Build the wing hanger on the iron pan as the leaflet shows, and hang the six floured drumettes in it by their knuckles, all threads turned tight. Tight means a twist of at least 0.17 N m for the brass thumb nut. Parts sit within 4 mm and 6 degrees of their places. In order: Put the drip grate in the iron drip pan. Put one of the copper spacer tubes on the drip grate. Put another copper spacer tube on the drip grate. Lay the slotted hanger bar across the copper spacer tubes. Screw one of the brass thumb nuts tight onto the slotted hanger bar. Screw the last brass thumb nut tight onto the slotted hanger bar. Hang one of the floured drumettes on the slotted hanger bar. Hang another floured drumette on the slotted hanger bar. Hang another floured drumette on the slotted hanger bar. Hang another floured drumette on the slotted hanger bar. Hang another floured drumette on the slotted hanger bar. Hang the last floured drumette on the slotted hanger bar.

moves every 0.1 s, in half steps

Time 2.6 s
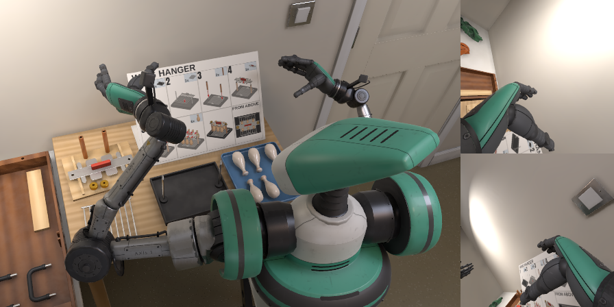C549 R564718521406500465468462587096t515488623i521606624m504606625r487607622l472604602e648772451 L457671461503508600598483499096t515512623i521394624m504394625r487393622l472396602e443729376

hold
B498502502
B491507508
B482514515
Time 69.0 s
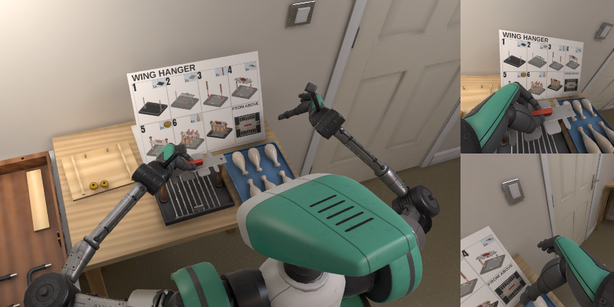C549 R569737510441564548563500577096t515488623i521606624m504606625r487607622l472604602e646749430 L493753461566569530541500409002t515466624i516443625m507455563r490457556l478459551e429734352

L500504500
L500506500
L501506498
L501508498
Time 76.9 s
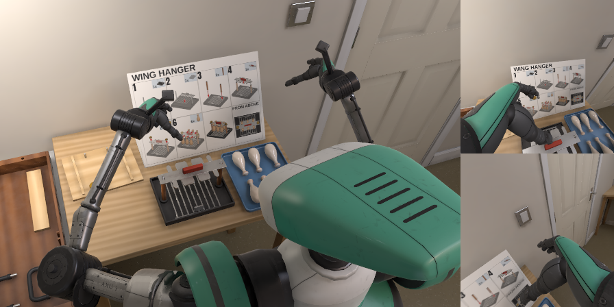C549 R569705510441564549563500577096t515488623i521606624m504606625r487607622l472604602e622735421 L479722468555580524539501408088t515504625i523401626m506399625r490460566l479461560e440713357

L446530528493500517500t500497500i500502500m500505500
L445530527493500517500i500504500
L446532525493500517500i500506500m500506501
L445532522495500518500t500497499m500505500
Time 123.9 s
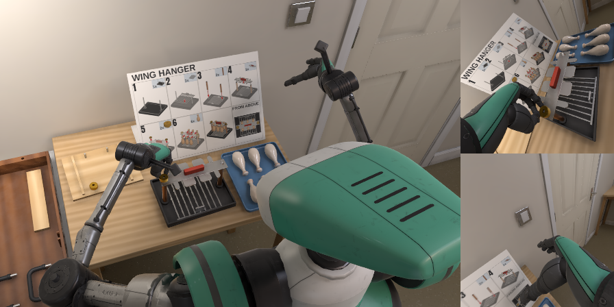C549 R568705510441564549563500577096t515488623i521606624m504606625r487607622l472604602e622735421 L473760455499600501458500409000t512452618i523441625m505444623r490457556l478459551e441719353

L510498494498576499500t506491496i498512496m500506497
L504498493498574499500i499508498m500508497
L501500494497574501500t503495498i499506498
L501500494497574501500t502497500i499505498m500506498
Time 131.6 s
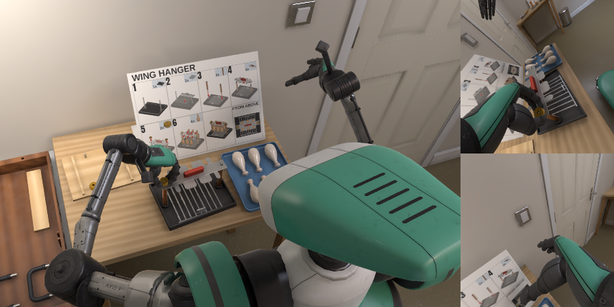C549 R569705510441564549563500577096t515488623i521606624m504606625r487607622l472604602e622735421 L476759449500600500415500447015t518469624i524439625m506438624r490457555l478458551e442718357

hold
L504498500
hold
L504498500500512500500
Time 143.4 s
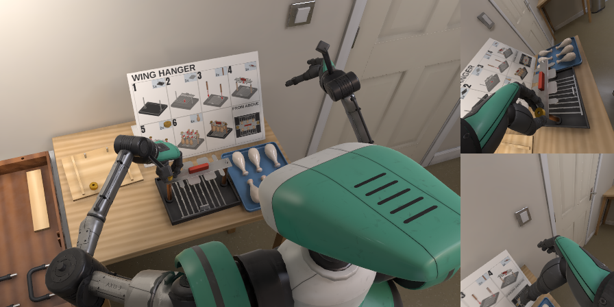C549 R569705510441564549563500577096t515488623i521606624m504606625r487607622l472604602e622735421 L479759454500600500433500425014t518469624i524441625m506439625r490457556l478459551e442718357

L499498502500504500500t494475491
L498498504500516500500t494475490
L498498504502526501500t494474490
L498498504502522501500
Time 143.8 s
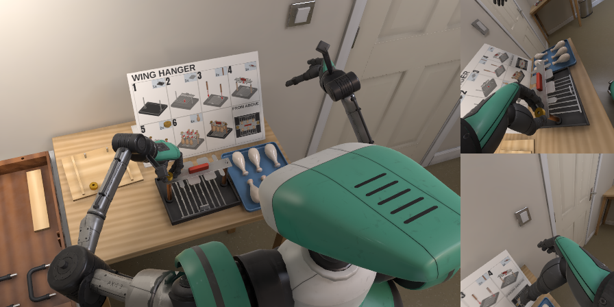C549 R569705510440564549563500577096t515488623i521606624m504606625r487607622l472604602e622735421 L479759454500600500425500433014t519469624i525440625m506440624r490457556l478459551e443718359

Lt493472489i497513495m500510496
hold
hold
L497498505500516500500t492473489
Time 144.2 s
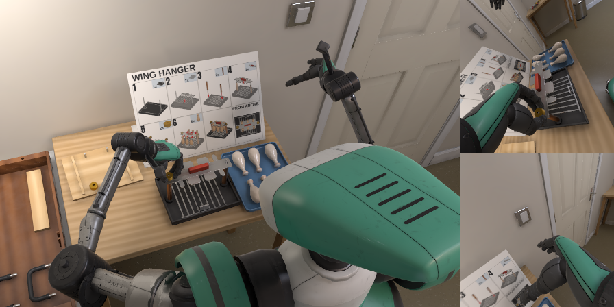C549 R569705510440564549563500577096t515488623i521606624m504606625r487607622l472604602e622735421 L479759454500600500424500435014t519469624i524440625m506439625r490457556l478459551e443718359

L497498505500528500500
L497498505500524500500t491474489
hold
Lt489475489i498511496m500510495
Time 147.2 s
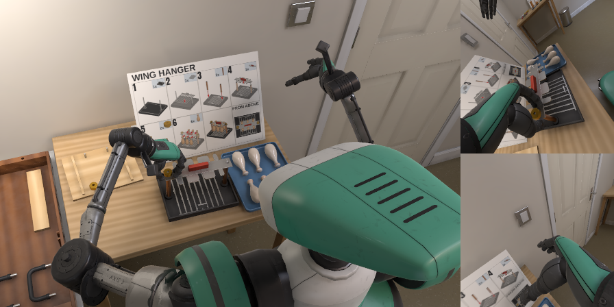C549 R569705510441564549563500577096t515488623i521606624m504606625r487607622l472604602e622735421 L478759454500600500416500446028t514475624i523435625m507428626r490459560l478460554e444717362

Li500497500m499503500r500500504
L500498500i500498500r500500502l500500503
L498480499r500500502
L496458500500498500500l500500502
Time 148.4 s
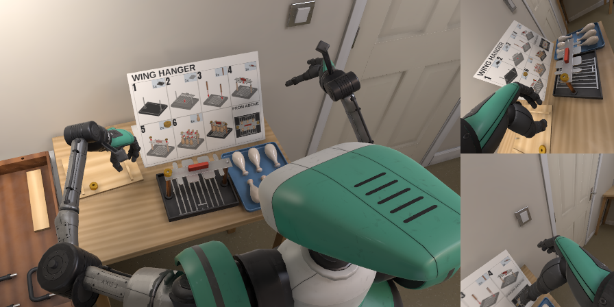C549 R569705510440564549563500577096t515488623i521606624m504606625r487607622l472604602e622735421 L446752458500600499447500415031t515476625i524430625m506430626r490460566l478461559e439712357

L409554512502458501500e497502496
L412562512502458501500
L419570511501462503500
L429576509499466502500
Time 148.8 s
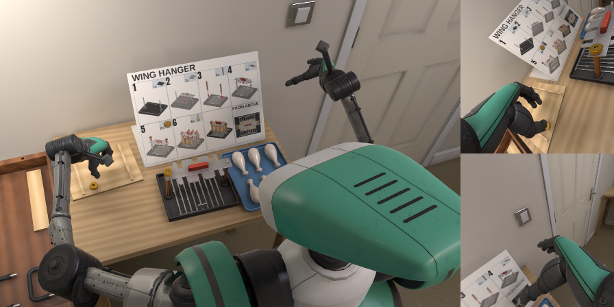C549 R569705510441564549563500577096t515488623i521606624m504606625r487607622l472604602e622735421 L428764460500600500474500404033t515477625i524429625m506429626r490460566l478461559e440713357

L452570508499476502500
L475558505
L495536502502496501500
L500516500
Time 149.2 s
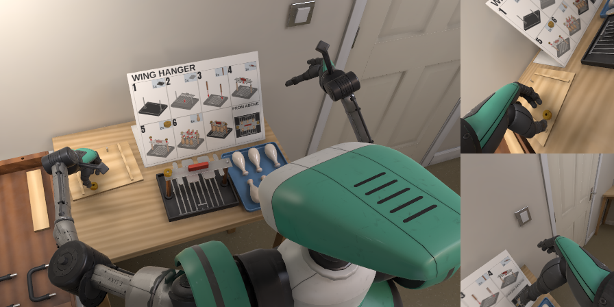C549 R569705510441564549563500577096t515488623i521606624m504606625r487607622l472604602e622735421 L421776461500600499484499401033t515477625i524429625m506429626r490460566l478461559e443716361

hold
hold
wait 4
L502498501
hold
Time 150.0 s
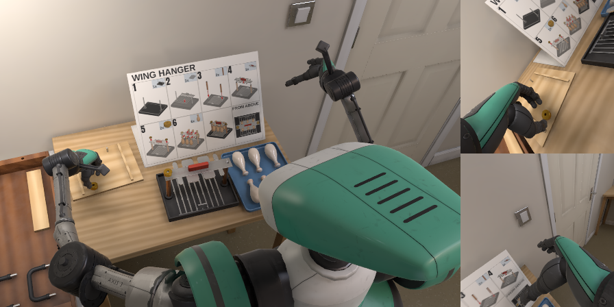C549 R569705510441564549563500577096t515488623i521606624m504606625r487607622l472604602e622735421 L421776461500600500485500401033t515477625i524429625m506429626r490460566l478461559e443717360

hold
hold
L499512502
L498526504
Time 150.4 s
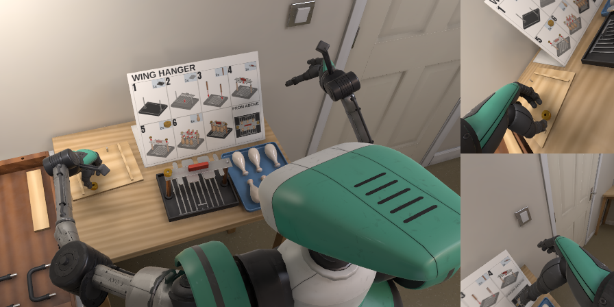C549 R569705510440564549563500577096t515488623i521606624m504606625r487607622l472604602e622735421 L421778462500600500485500401033t515477625i524429625m506429626r490460566l478461559e443717361

L501536503
L502536501
L500530500
L500520500
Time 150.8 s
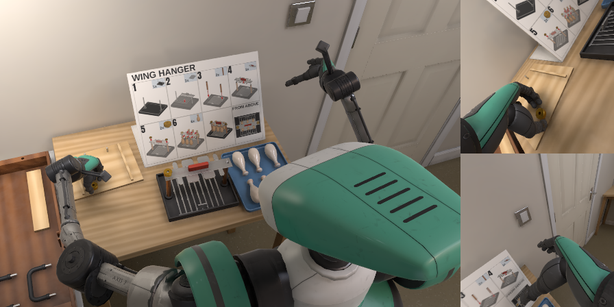C549 R569705510441564549563500577096t515488623i521606624m504606625r487607622l472604602e622735421 L421784462500600500485500401033t515477625i524429625m506429626r490460566l478461559e446719363

L500510500
hold
hold
Lt500496500i500503500m500504500
Lt500493500i500505500m500506500
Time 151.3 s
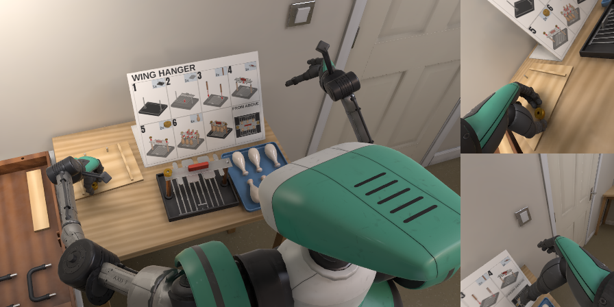C549 R569705510441564549563500577096t515488623i521606624m504606625r487607622l472604602e622735421 L421785462500600500485500401032t515477625i524430625m506430626r490460566l478461559e446719363

hold
Lt500494500i500505500m500506500
Lt500495500i500505500m500506500
Lt500500499i500505500m500501499
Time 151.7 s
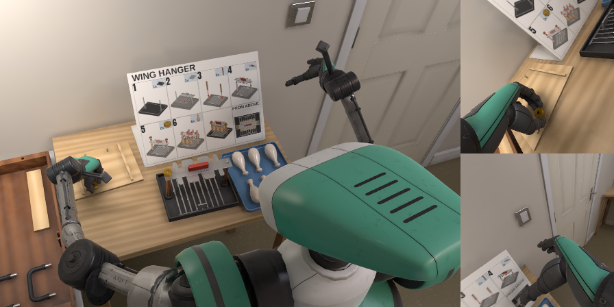C549 R569705510440564549563500577096t515488623i521606624m504606625r487607622l472604602e622735421 L421785462500600500485500401019t515471625i524436625m506436626r490460566l478461559e446719363

Li500505500m500500499
Li500505500
Li500501500
Lt500494499i499501499m500503499
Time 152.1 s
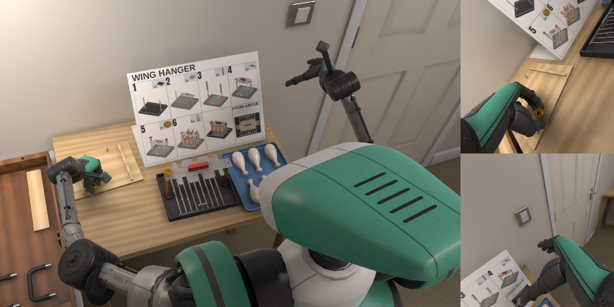C549 R569705510441564549563500577096t515488623i521606624m504606625r487607622l472604602e622735421 L421785462500600500485500401019t515472624i524440626m506436625r490460566l478461559e446719363

Lt500491499i499501499m500504499r500500497l501500497
Lt500494499m500503499
Lt500494499i500503499m500503499r500500497
Lt500493498m500504498r500500497l500500498
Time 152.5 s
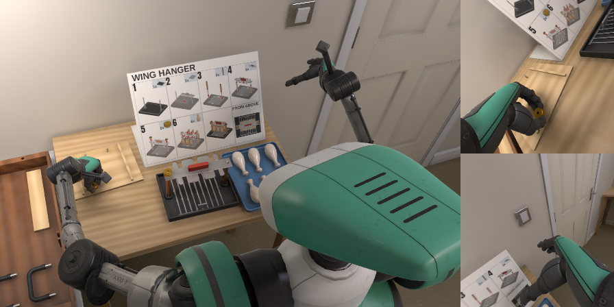C549 R569705510440564549563500577096t515488623i521606624m504606625r487607622l472604602e622735421 L421785462500600500485500401017t515470624i523439625m506436625r490460563l479461557e446719363

Lt500492498i500504499l500500498
Lm500505498r500500497l501499498
Lt500492498i499504499r500500497l501499498
Lt500491498l500499498
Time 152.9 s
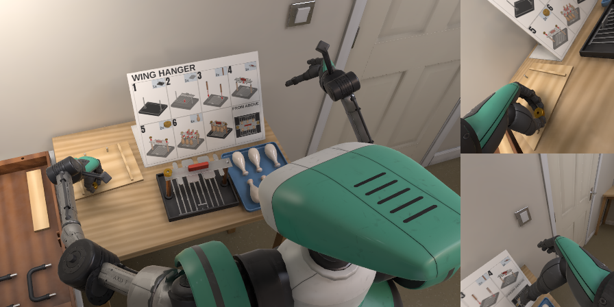C549 R569705510441564549563500577096t515488623i521606624m504606625r487607622l472604602e622735421 L421785462500600500485500401016t515470624i524440625m506436625r490460560l479460554e446719363

Lr500499498l500500498
Lr500499498l500499498
hold
Lt501490497r499499499l500499499
L501486498i499505498m500506498
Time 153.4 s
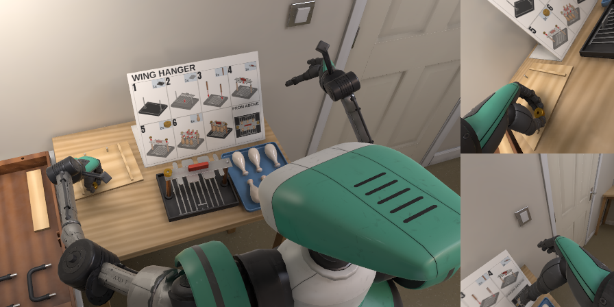C549 R569705510441564549563500577096t515488623i521606624m504606625r487607622l472604602e622735421 L421785462500600500485500401016t516469624i524440625m506436625r490459557l479459551e446719363

L503466499r500499499
L520444501500498500500r500498499
L552430505500496500500t500489497
L579426506500494500500
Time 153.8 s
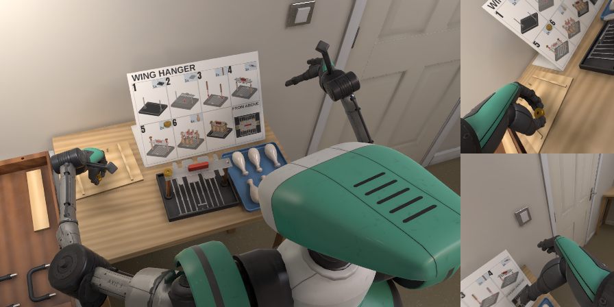C549 R569705510441564549563500577096t515488623i521606624m504606625r487607622l472604602e622735421 L428774463500600500486500401016t515470624i524441625m507437625r490457556l478459551e443717359

L594426507500492500500e480480478
L596426506500492500500
L598426507500492500500
L598426507498492499500m499506498
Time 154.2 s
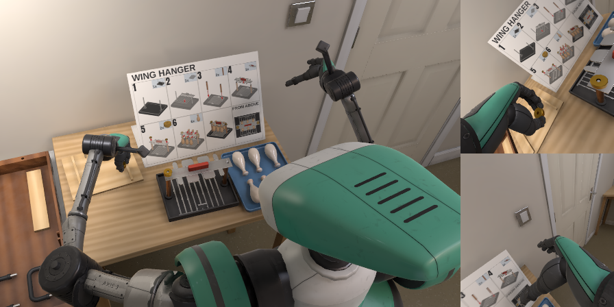C549 R569705510440564549563500577096t515488623i521606624m504606625r487607622l472604602e622735421 L447759464499600500492500400016t515470624i524441625m507437625r490457556l478459551e440714356

L597428509498492499500
L602430509499492497500
L606440509501492498500
L611452510500492500500
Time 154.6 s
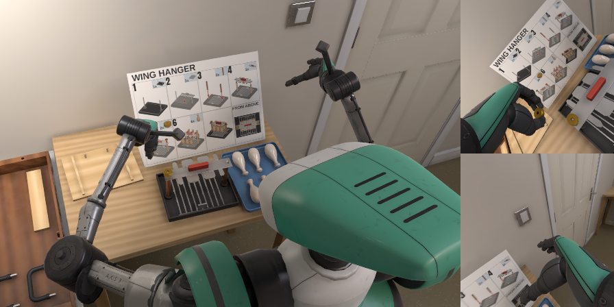C549 R569705510441564549563500577096t515488623i521606624m504606625r487607622l472604602e622735421 L468747466500600500498500400016t515470624i523441625m506437625r490457556l478459551e442713361

L615468510500492500500
L620484510500492500500e533504552
L621496508498492499500
L621504508498492499500
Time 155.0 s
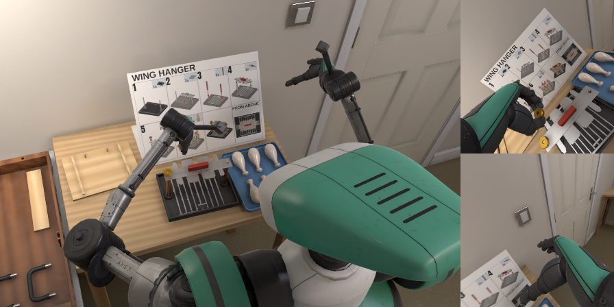C549 R569705510441564549563500577096t515488623i521606624m504606625r487607622l472604602e622735421 L491744468500600499504499400016t515470624i523441625m506437625r490457556l478459551e448714371

L621508511500492500500
L617510511500492500500
L613514509500492500500
L590522505500494500500
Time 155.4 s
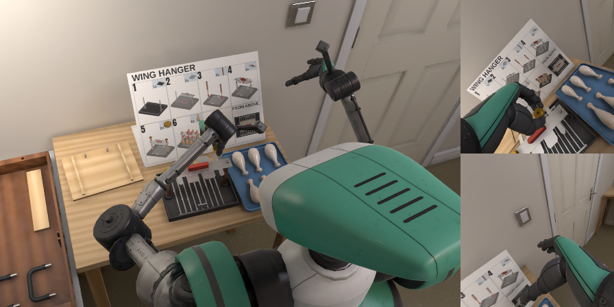C549 R569705510441564549563500577096t515488623i521606624m504606625r487607622l472604602e622735422 L515746470500600499509499400016t515470624i523441625m506437625r490457556l478459551e460717382

L554534504
L520532501500498500500
L503520499e501502498
hold
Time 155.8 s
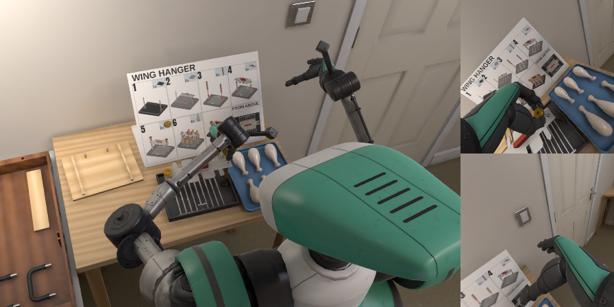C549 R569705510441564549563500577096t515488623i521606624m504606625r487607622l472604602e622735421 L519752471500600499511499401016t515470624i523441625m506437625r490457556l478459551e465719385

hold
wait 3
L500498500
hold
L500500500
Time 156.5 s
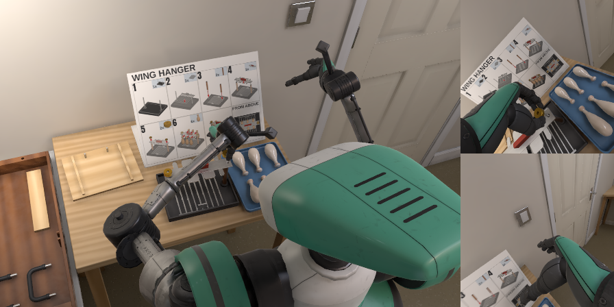C549 R569705510441564549563500577096t515488623i521606624m504606625r487607622l472604602e622735421 L519751471500600499510499401016t515470624i523441625m506437625r490457556l478459551e465718385

L502514501
L503526504
L504526502
L502516501
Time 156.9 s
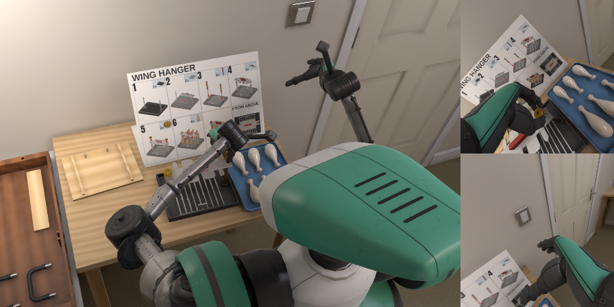C549 R569705510441564549563500577096t515488623i521606624m504606625r487607622l472604602e622735421 L520755471500600499510499401016t515470624i523441625m506437625r490457556l478459551e466720384

L500512500
L500512500
L498516499
L499514502i500504500
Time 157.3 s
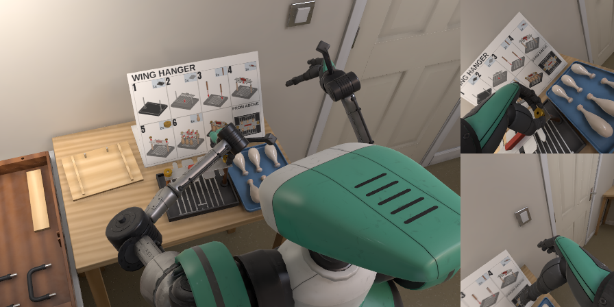C549 R569705510440564549563500577096t515488623i521606624m504606625r487607622l472604602e622735421 L520758471500600499510499401016t515470624i523441625m506437625r490457556l478459551e466721384

L497506501
hold
hold
hold
hold
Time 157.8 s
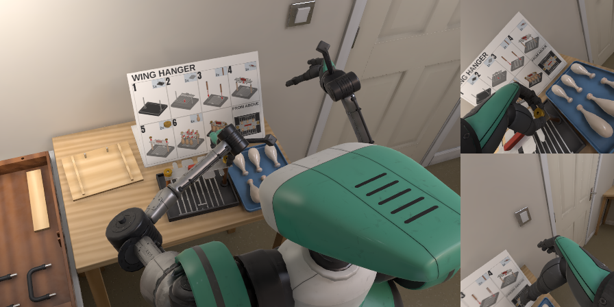C549 R569705510440564549563500577096t515488623i521606624m504606625r487607622l472604602e622735421 L520758471500600500510500401016t515470624i524442626m506438625r490457556l478459551e466721384

L496506500500542500500t500494498i499501499m500502499
L496506500500584500500t500501500i500501500m500501500
L491504500500610500500t499500500i500501500
L491502500500612500500t499498500m501499501r500503510l501502508
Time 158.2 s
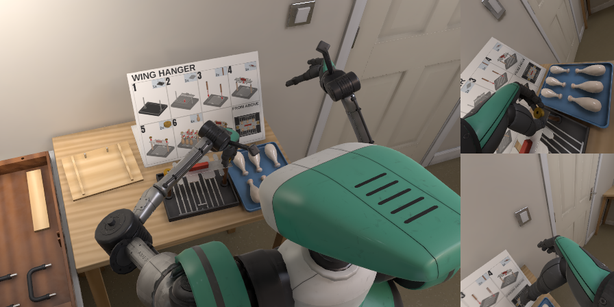C549 R569705510440564549563500577096t515488623i521606624m504606625r487607622l472604602e622735421 L519759471499600499456499410019t516472625i525440626m506438625r490457556l478459551e461719381

L493500501500612500500t499492498i499505498m500501499r500503509
L496500500500612500500t500487497i498508497m500503499r500501504l500501503
L498498499499612497500t500490497i498508497r500500497l500500498
L500498500499612497500t500491498i498509497m500504499r500500497
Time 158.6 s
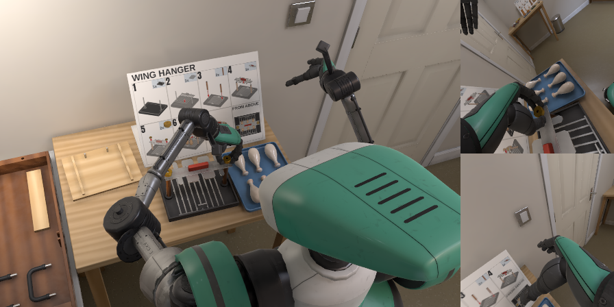C549 R569705510441564549563500577096t515488623i521606624m504606625r487607622l472604602e622735421 L519759471499600500406499465016t516469624i525438626m506438625r490460561l479461556e465715387

L500496500501604498500i498510497r500500497l501499498
L500498500500596500500r500500497l501499498
L501498498500572500500i498509497l500499498
L501496498500538500500t500493498i498508498m500503499r500499497l500500498
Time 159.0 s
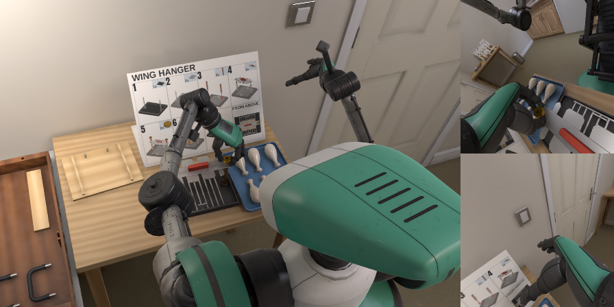C549 R569705510441564549563500577096t515488623i521606624m504606625r487607622l472604602e622735421 L519759471500600500402500522016t516470624i525439626m506438625r490460559l479460553e482706398

L499498497500512500500i498507498m500501499l500499498
L498498499t500496499i499505499m501500500r500498499
Lm501500500r499499501l500500501
Lt501496499i499506498r500500502
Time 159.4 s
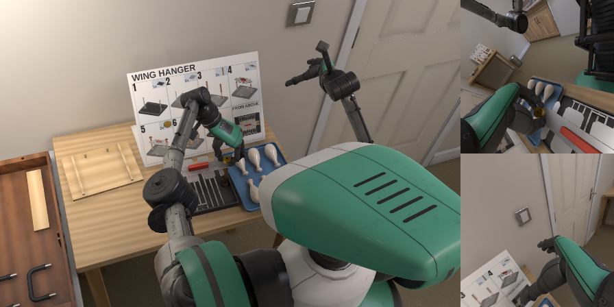C549 R569705510441564549563500577096t515488623i521606624m504606625r487607622l472604602e622735421 L519759471500600500403500524017t516470624i525439626m506437625r490458558l478459553e485705399

Lt501497499i499505498
L500498500500496500500t500499500i499501500r500500499l500500499
L502498501500488500500t499500500i500499500m500499500
L501498503500460500500t500501500i500498500m500498500l500499499
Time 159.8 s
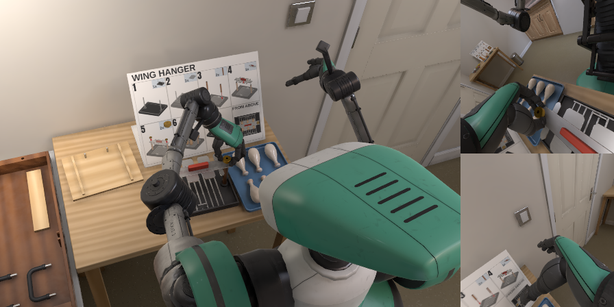C549 R569705510440564549563500577096t515488623i521606624m504606625r487607622l472604602e622735421 L519759471499600500402499519020t516472625i525437626m507437625r490459557l478459552e483706399

L501498503500430500500t500501500i500498500m500498500e415540454
L499498502500408500500t500502500i500498500m500497500
L498498499501398498500t500504500i500496500m500496500
L499500497501390498500m500498500
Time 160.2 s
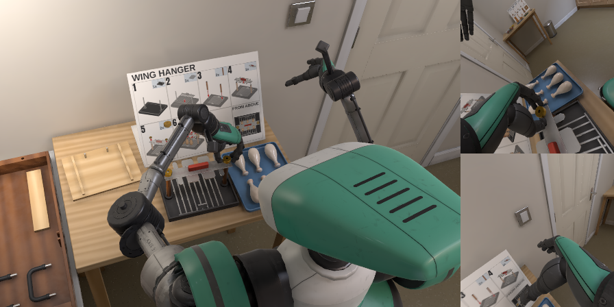C549 R569705510440564549563500577096t515488623i521606624m504606625r487607622l472604602e622735421 L519759472499600500410499456026t515475625i525434626m507433625r490458557l478458552e467713389

L499500497501388498500t500501500i500496500m500499500r500500502l500500501
L502498496501390498500t500499500i499498499r500502503l500500503e471520466
L503498499501390498500r500501506l501502505
L501500498501386498500i499500499l501501503
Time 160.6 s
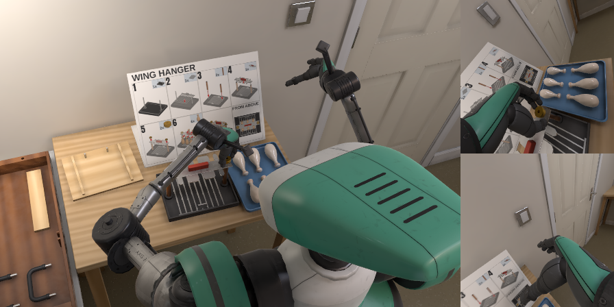C549 R569705510440564549563500577096t515488623i521606624m504606625r487607622l472604602e622735421 L519759471500600499465499406028t515475625i524432625m507433625r490460562l478460556e460718381

L501500498500384500500m500499500r500500504l500500502
L501498498500380500500l500500502
L501498498499380502500r500500502
L501500498499378502500t500496500i500502500m500503500r500500502l501502502e591508547
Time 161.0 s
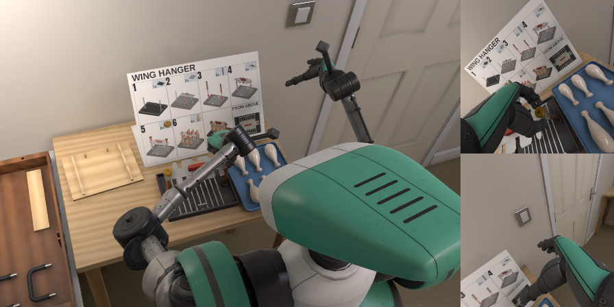C549 R569705510441564549563500577096t515488623i521606624m504606625r487607622l472604602e622735421 L519758471501600500544500410028t515475625i523432625m507432625r490460565l478460558e469722385

L501500498499378502500t500494500i500504500m500505500
L504500497499386502500
L503500495497426501500t500499500i500504500m500504500
L502500496496478503500t501496499i500499500m500501500
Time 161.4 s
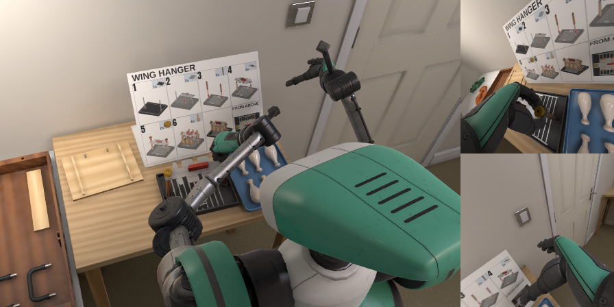C549 R569705510440564549563500577096t515488623i521606624m504606625r487607622l472604602e622735421 L519759471501600501589500454020t515471625i524436625m507436626r490460566l479461559e487722393

L498500499497540501500t501492498i500502500m499503499r500500499l500499499e460498490
L497500501499588502500t501487496i499504498m499505497r500500497l500500498
L496500500500614500500t501486496i499506498m499507497l501500497
L496500500499622502500r500500497l501500497
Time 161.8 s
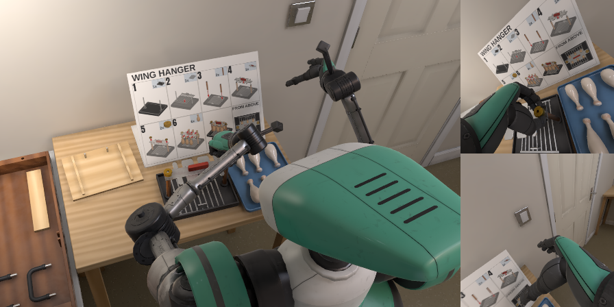C549 R569705510440564549563500577096t515488623i521606624m504606625r487607622l472604602e622735421 L519759471500600500548500412017t516469624i523436625m506438625r490460564l479461557e475722388

L496498503500622500500t499486496r500500497e414484458
L498498504500622500500i500505499r500500497l500500498
L498498504500620500500t498486496r500500497l500500498
L500500504500616500500r500500497l500499498e467468494
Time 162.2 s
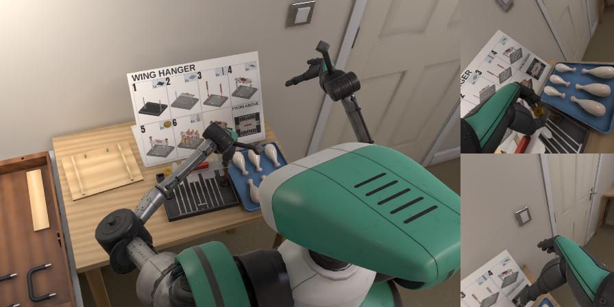C549 R569705510440564549563500577096t515488623i521606624m504606625r487607622l472604602e622735421 L519759471499600499467499405017t516469624i524437625m506438625r490460560l479461554e461719381

L500498504499612497500
L500498504499608497500r500499498l500499498
L503498504499608497500
L505498503501612498500
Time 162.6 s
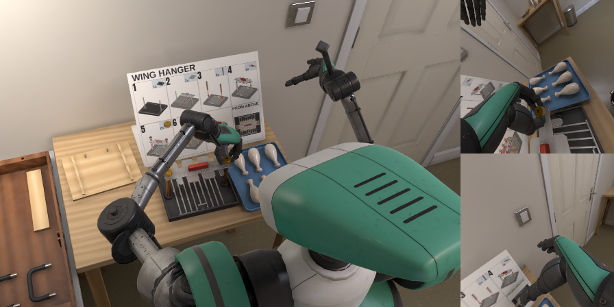C549 R569705510441564549563500577096t515488623i521606624m504606625r487607622l472604602e622735421 L519759471499600500412499452016t515469624i524436625m506439624r491460558l479460552e462714385

L506498501499610497500r499499499l500499499e575464563
L506498501499600497500
L506498501500590500500
L507498499501566498500t498486496i499506499m501504499r500499499
